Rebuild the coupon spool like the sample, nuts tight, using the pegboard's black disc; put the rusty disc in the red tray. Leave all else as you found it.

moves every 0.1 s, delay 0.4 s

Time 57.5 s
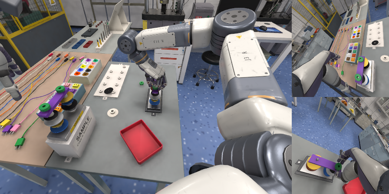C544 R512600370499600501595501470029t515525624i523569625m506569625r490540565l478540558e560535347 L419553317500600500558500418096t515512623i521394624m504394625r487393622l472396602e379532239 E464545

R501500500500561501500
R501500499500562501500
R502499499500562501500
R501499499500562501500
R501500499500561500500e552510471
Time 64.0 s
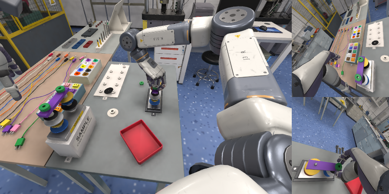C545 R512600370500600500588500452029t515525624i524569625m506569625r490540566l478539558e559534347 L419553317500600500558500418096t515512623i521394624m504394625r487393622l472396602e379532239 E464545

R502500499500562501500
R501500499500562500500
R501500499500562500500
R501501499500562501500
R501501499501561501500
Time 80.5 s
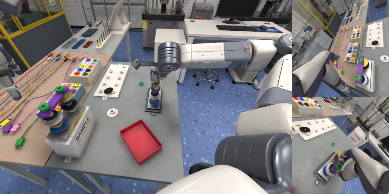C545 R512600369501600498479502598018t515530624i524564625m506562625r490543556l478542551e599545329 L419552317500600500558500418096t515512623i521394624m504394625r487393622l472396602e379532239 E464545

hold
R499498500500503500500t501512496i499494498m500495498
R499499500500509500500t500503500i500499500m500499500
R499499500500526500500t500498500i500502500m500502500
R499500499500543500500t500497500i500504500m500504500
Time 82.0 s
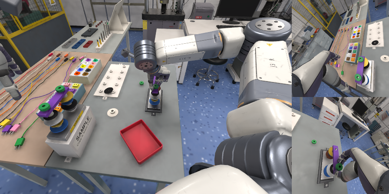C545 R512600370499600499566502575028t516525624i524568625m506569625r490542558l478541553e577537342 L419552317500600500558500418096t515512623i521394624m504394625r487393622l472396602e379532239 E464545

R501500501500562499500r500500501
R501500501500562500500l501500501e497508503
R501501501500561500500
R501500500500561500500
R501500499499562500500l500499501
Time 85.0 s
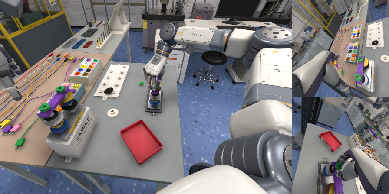C545 R513600370500600501445501417020t516530624i524565625m506564625r490540565l478539559e583542340 L419553317500600500558500418096t515512623i521394624m504394625r487393622l472396602e379532239 E464545

R500500500500438500500i499491498r500500497l500500498e477488503
R500499500500438500500e484481499
R500500500500438500500r500501497l500501498
R500500501500438499500e501485496
R500500500500438500500
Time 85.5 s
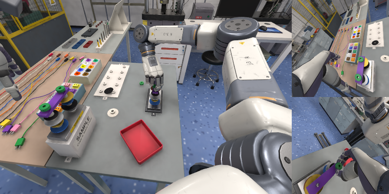C545 R512600370499600500545501411018t515531624i524565625m506563625r490540561l479540555e563539347 L419553317500600500558500418096t515512623i521394624m504394625r487393622l472396602e379532239 E464545

R500500500500438500500t503518494r500501498l500501498
R501500500500438500500e526496492
R501500501500438500500
R500500501500438500500r500502499
R500500501500438500500
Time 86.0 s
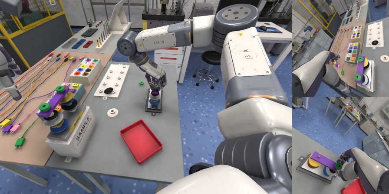C544 R512600370500600500600500493018t514531624i524564625m506564625r490541558l478541553e561532346 L419553317500600500558500418096t515512623i521394624m504394625r487393622l472396602e379532239 E464545

R500500501500437500500
R500500501501437500500
R500500501501437501500
R500500500501440501500
R500499501500444500500
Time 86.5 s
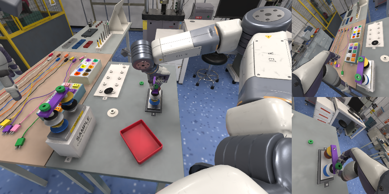C544 R512600370500600499557501582018t515531624i524564625m506563625r490543556l478542551e578533341 L419553317500600500558500418096t515512623i521394624m504394625r487393622l472396602e379532239 E464545

R500498501501459500500
hold
R499498500500494501500
hold
R500500500500500500500
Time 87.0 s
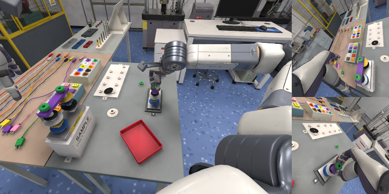C545 R512600369501600499461501592017t515531624i524564625m506563625r490543556l478542551e603547326 L419553317500600500558500418096t515512623i521394624m504394625r487393622l472396602e379532239 E464545

hold
hold
R500490500
R499481501500502500500
R494481505500511500500
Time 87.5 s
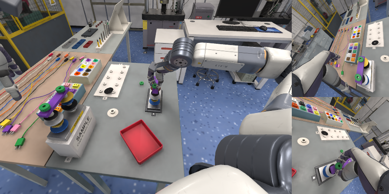C545 R512599370500600500444500583017t516531624i524564625m506563625r490543556l478542551e606549324 L419553317500600500558500418096t515512623i521394624m504394625r487393622l472396602e379532239 E464545

R487491511500522500500
R477507520500532500500
R469521527500537500500
R466532530500540499500
R466536531500542500500e422484537
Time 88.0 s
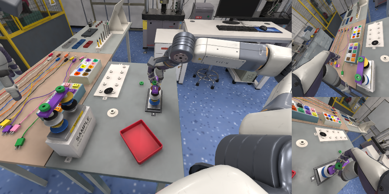C544 R512594370500600500449500586017t516531624i524564625m506563625r490543556l478542551e604548325 L419553317500600500558500418096t515512623i521394624m504394625r487393622l472396602e379532239 E464545

R468539530500543500500
R470541527501541500500
R474543522501537500500
R480543517501531500500
R489538510500519500500
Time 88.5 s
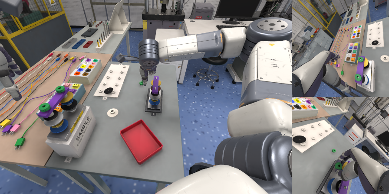C545 R498604382501600499507501600017t516531624i524564625m506563625r490543556l478542551e577537342 L419553317500600500558500418096t515512623i521394624m504394625r487393622l472396602e379532239 E464545

R496531504
R500523500
R501516499
R500509500
hold
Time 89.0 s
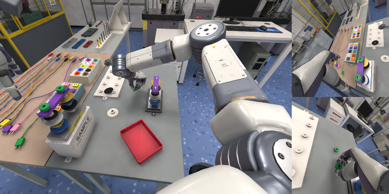C545 R488624392501600499559500581017t516531624i524564625m506563625r490543556l478542551e547544350 L419553317500600500558500418096t515512623i521394624m504394625r487393622l472396602e379532239 E464545

hold
R501500500
hold
hold
Rt501513496i498493498m499494498
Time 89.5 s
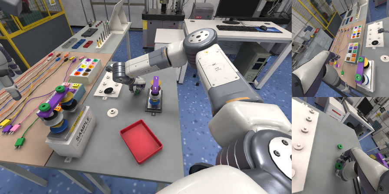C545 R487631392500600499559500581017t516531624i524564625m506563625r490543556l478542551e545548351 L419553317500600500558500418096t515512623i521394624m504394625r487393622l472396602e379532239 E464545

Rt500504499i499498499m500498499
Rt500499500i500501500m500501500
Rt500497500i501503500m501503500
Rt500495500i501505500m500505500
Rt500491500i500509500m500510500r500498504l501498502
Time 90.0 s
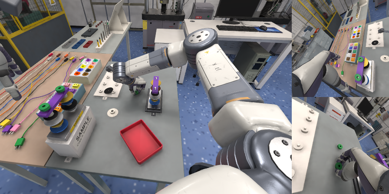C545 R487631393500600499559500581018t516531624i524564625m506563625r490543556l478542551e545548351 L419553317500600500558500418096t515512623i521394624m504394625r487393622l472396602e379532239 E464545

Rt500493500i499506500m500508500l500499503
Ri499503500r500498507l501498506
Rm500501500r500500504
Rr500500502l500500502
Rr500500502l500500502
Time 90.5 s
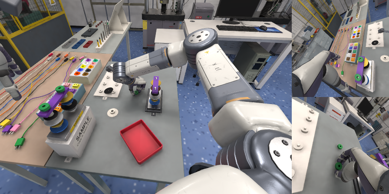C545 R487631392500600499559500581030t516525624i525570625m506569625r490543556l478541551e545548351 L419553317500600500558500418096t515512623i521394624m504394625r487393622l472396602e379532239 E464545

hold
R500498500l501499502
R500491500r500500502
R500482500l500500501
R500474500r500499501
R500469499500502500500t499500500
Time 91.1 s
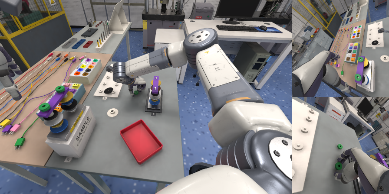C545 R487631392500600499559500581038t516521624i524574625m506574625r490541564l478539558e545548351 L419553317500600500558500418096t515512623i521394624m504394625r487393622l472396602e379532239 E464545

R502463498500510500500e499482498
R506459497500519500500e497480497
R513456494500527500500
R521457490500532500500
R530462486500535500500
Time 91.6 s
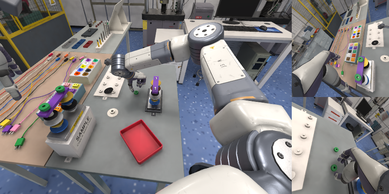C545 R487620392500600499561500580038t515520624i524574625m506574625r490540566l478539559e547544350 L419553317500600500558500418096t515512623i521394624m504394625r487393622l472396602e379532239 E464545

R536469483500536500500e516486496
R541478481499536500500e521486495
R542486480499535499500e524490495
R536497483499532499500e521499497
R527506487500527499500
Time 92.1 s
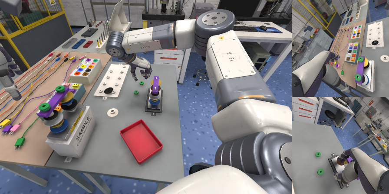C544 R497600388499600500591501542038t515520624i524574625m506574625r490540566l478539559e548535349 L419553317500600500558500418096t515512623i521394624m504394625r487393622l472396602e379532239 E464545

R515515494500517500500
R506519498
R501517500
R500512500
R500507500
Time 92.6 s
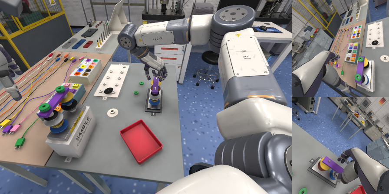C544 R513597380500600500600501492038t515520624i524574625m506574625r490540566l478539559e558533347 L419553317500600500558500418096t515512623i521394624m504394625r487393622l472396602e379532239 E464545

hold
hold
hold
R499500499t500505500i500494500m500494500
R499500499499501500500t500501500i500499500m500499500
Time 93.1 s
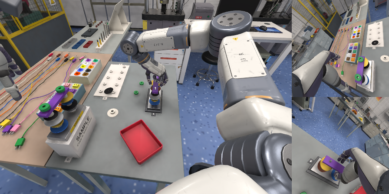C545 R514603380499600500599501489038t515520624i524574625m506574625r490540566l478539559e559536348 L419553317500600500558500418096t515512623i521394624m504394625r487393622l472396602e379532239 E464545

Rt501506499i500497499m500497499r500500499l501500499
Rt500503500i500495500m500495500r500500501l501500500
Rt500508500i500496500m500495500
Rt500501501i500497501m500496501l500500501
Rt500499501i500495500m500499500
Rt500502499i500498499m500498499r500500499
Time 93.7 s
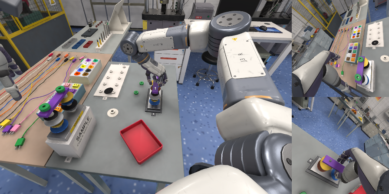C545 R513604380499600499599501488032t515523624i524571625m506571625r490540565l479539559e558536348 L419553317500600500558500418096t515512623i521394624m504394625r487393622l472396602e379532239 E464545

R499498500t501509498i499496499m500495498r500500497l500500498
R499493500t501516496i499493498m500493497
R499480500t501516496i499492498m499492497r500500497l501500497e500487497
R499469500501499500500t501515496i499490497m499491497r500500497l501501497e498476494
R492471496501494500500
R482483492500489499500m500491497r500500497l500500498
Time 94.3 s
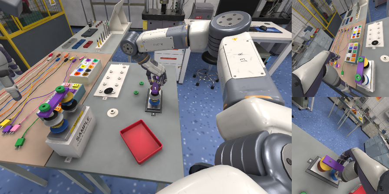C545 R513604380499600499599500488024t515527624i524566625m506566625r490540565l479539559e558536348 L419553317500600500558500418096t515512623i521394624m504394625r487393622l472396602e379532239 E464545

R469501486499484499500t501516495r500500497l500500498
R459516483500482500500
R454528480500480500500i499492498r499501497l500501498
R456534480500479500500
R459539481500479500500e465511503
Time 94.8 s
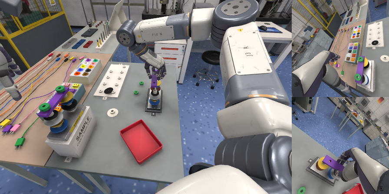C544 R510593378500600500600500495022t515529624i524565625m506565625r491540561l479540555e557528346 L419553317500600500558500418096t515512623i521394624m504394625r487393622l472396602e379532240 E464545

R464544484500480501500r500501499l500501498e466513502
R473547488500482500500e472517502
R481548491500484500500e482527504
R491542495500490500500r500501499
R497534498500496501500
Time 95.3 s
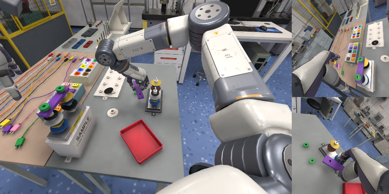C544 R490606369500600500596500528022t515529624i524565625m507565625r490541557l479541553e541531348 L419553317500600500558500418096t515512623i521394624m504394625r487393622l472396602e379532239 E464545

R500524500
R500517500
R500509501
hold
R500500500
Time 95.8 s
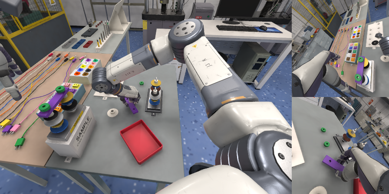C545 R482627365501600500588500548022t515529624i524565625m507565625r490542556l478542551e532542349 L419553317500600500558500418096t515512623i521394624m504394625r487393622l472396602e379532239 E464545

hold
hold
Rt501508498i499496499m500496499
Rt501500500i500499500m500499500
R500499500t500498500i500502500m500502500
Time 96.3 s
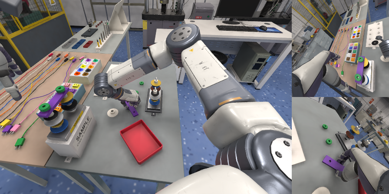C545 R482631366500600500588500548022t515529624i524565625m507565625r490542556l478542551e531545350 L419553317500600500558500418096t515512623i521394624m504394625r487393622l472396602e379532239 E464545

Rt500496500i500504500m500504500
Rt500490500i500511500m500511500r500499502l500499501
Rt500480500i500519500m500520500r500499506l501497503
Rt500484500m500516500r500500505l500498505
Rr500499503
Rr500500502l500500502
Rr500500502l501500502
Rr500500502
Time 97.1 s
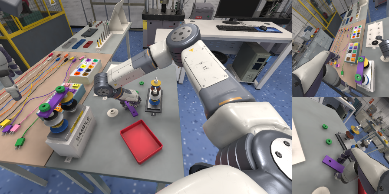C545 R482631366500600500588500548045t515517624i524577626m507577626r490541558l478540552e531544349 L419553317500600500558500418096t515512623i521394624m504394625r487393622l472396602e379532239 E464545

Rr500500502l500500502
Rr500500502l500500502
Rr500500502
R500495500l500500502
R500487500r500499501
R500478500
R500472500
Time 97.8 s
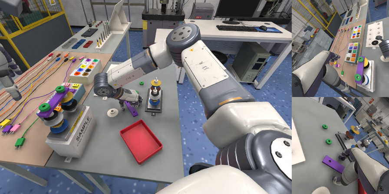C545 R482631366500600500588500548064t515507624i524586625m507586625r490541565l479539558e531544349 L419553317500600500558500418096t515512623i521394624m504394625r487393622l472396602e379532239 E464545

R504465502
R509458507
R519454514
R528456521500500499500
R537462526
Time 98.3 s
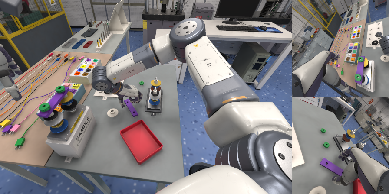C545 R482624366500600500588500548064t515507624i524586625m507586625r490540566l478539560e533541349 L419553317500600500558500418096t515512623i521394624m504394625r487393622l472396602e379532239 E464545

R542468531
R545474533e540489493
R546480534501500499500
R541490530
R534501525
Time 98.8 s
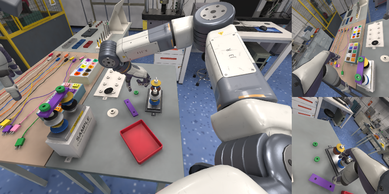C544 R494602374501600500588500548064t515507624i524586625m507586625r490540566l478539560e546531348 L419553317500600500558500418096t515512623i521394624m504394625r487393622l472396602e379532239 E464545

R521516516
R509529508
R502534502
R500531500
R500522500
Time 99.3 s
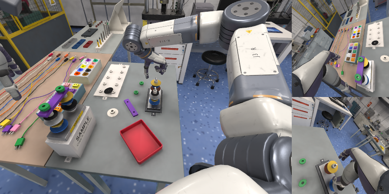C544 R513596388501600500588499548064t515507624i524586625m507586625r490540566l478539560e563529345 L419552317500600500558500418096t515512623i521394624m504394625r487393622l472396602e379532239 E464545

hold
hold
hold
R499500499500500499500t500506500i500494500m500494500
Ri500490500m500490500
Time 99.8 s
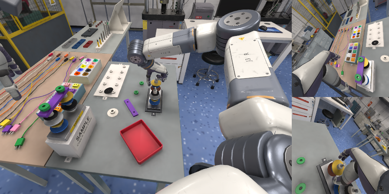C545 R514610390502600500588498548064t515507624i524586625m507586625r490540566l478539560e563535346 L419552317500600500558500418096t515512623i521394624m504394625r487393622l472396602e379532239 E464545

Ri500495500m500495500
Rt500504500i500495500m500495500
Rt500504500i499500500m499500500
Rt500499500
Rt500504500i500497500m500497499l501500499
Rt501510499i500494499m500494498r500500497l501500497
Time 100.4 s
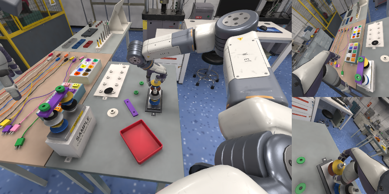C545 R514610389502600501588498548052t515513624i524579625m507580626r490540566l478539560e563535347 L419552317500600500558500418096t515512623i521394624m504394625r487393622l472396602e379532239 E464545

R500498500t501515498i500492499m500492498
R500495500r500500497l501500497
R500492500t501514498i499492499m500492499r500500497l501500497
R500491500
Rr500500497l500500498
R500497500t501514498r500500497l500500498
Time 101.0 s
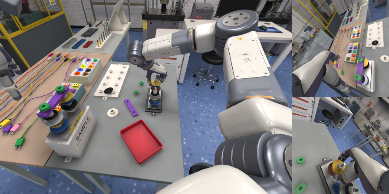C545 R514610389502600500588498548048t515515624i524578625m506578625r490540564l479539557e563535347 L419552317500600500558500418096t515512623i521394624m504394625r487393622l472396602e379532239 E464545

hold
Rr499501498l500501498
hold
R500498500
R500495500r500501499l500501499
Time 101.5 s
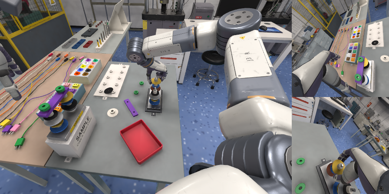C545 R514607389502600501588498548048t515515624i524578625m506578625r491540560l479539554e563534346 L419552317500600500558500418096t515512623i521394624m504394625r487393622l472396602e379532239 E464545

R500490500
R500484499
R500479499r500501499l500501499
R500475500e503488496
R494477501
R484484502501501500500i499492499r499502499
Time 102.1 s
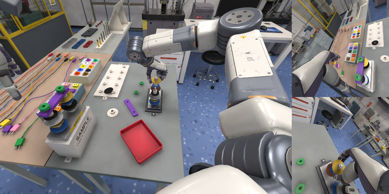C545 R514605389502600501588498548048t515515624i524578625m506578625r490541557l478541552e564534346 L419552317500600500558500418096t515512623i521394624m504394625r487393622l472396602e379532239 E464545

R469496504
R455509506500500500500
R448521507
R449530506
R460534505
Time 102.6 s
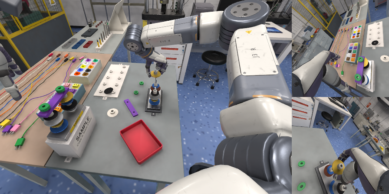C544 R512595390502600501588498547048t515515624i524578625m506578625r490542556l478542551e562529345 L419553317500600500558500418096t515512623i521394624m504394625r487393622l472396602e379532239 E464545

R474534503
R488525501
R496513500
hold
hold
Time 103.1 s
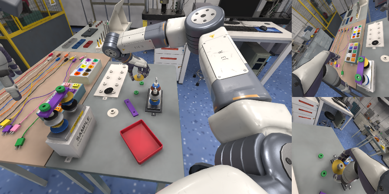C545 R490605393503600501588498547048t515515624i524578625m506578625r489543556l478542551e540534349 L419553317500600500558500418096t515512623i521394624m504394625r487393622l472396602e379532239 E464545

R500499500
hold
hold
R501511500
R501523500
R501534501
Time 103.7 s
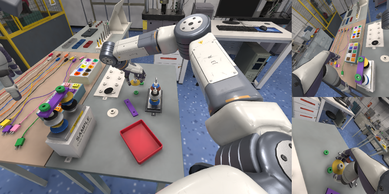C545 R487612393502600501588498547048t515515624i524578625m506578625r489543556l478542551e535538349 L419553317500600500558500418096t515512623i521394624m504394625r487393622l472396602e379532239 E464545

R500535501
R500532500
R500524499
R500513500
R500505500
hold
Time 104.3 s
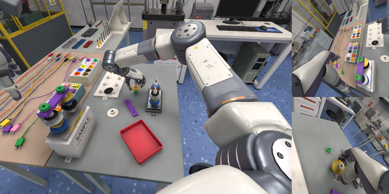C545 R487623393502600501588498547048t515515624i524578625m506578625r489543556l478542551e534544350 L419553317500600500558500418096t515512623i521394624m504394625r487393622l472396602e379532239 E464545

hold
hold
Rt500507499i500496499m500496499
Rt500501500i500499500m500499500
Rt500498500i500502500m500502500
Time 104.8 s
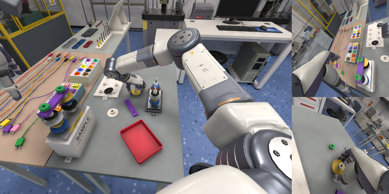C545 R487629393502600501588498547048t515515624i524578625m506578625r489543556l478542551e532547350 L419553317500600500558500418096t515512623i521394624m504394625r487393622l472396602e379532239 E464545

Rt500497500i500504500m500504500
Ri500504500
hold
Rm500501500r500498504l500498504
Rm500501500l500499503
Rr500498507l501498506
Rr500500504l501500503
R500495500r500500502l500500503
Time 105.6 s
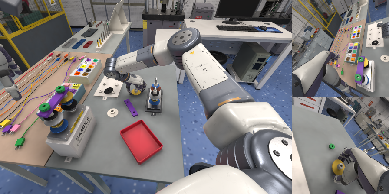C545 R487629393502600501588498547056t515511624i524582625m506582625r489543556l478542551e532547350 L419553317500600500558500418096t515512623i521394624m504394625r487393622l472396602e379532239 E464545

R500487500r500500502l500500502e502490499
R500479500e503486499
R500474500r500500502e505483498
R503466500r500500502l501500501
R507455499
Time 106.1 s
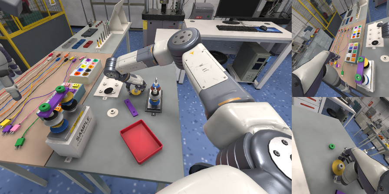C545 R487629393502600501588498547057t515511624i524582625m506582625r490541562l478540557e533547350 L419553317500600500558500418096t515512623i521394624m504394625r487393622l472396602e379532239 E464545

R516448498
R527447496r500499501l500499501
R540454495
R551464494
R551482494
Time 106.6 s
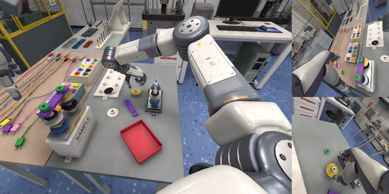C545 R488614393502600501588498547057t515511624i524582625m506582625r490541565l479540559e536538349 L419553317500600500558500418096t515512623i521394624m504394625r487393622l472396602e379532239 E464545

R543501495500500500500
R528518496
R513528499
R503534500
R499535501
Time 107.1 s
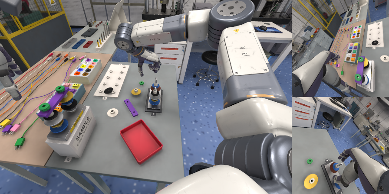C544 R505595391502600501588498547057t515511624i524582625m506583625r490540566l478539560e558529346 L419553317500600500558500418096t515512623i521394624m504394625r487393622l472396602e379532239 E464545

R500532500e493509504
R500526500
R500517500
hold
R500502500
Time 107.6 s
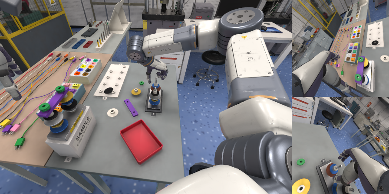C545 R514607390502600501588498548057t515511624i524582625m506583625r490540566l478539560e564534346 L419553317500600500558500418096t515512623i521394624m504394625r487393622l472396602e379532239 E464545

hold
hold
R500501499t500512500i500488500m500488500
hold
Rt500512500i500488500m500488500
Rt500502500i499499500m500499500
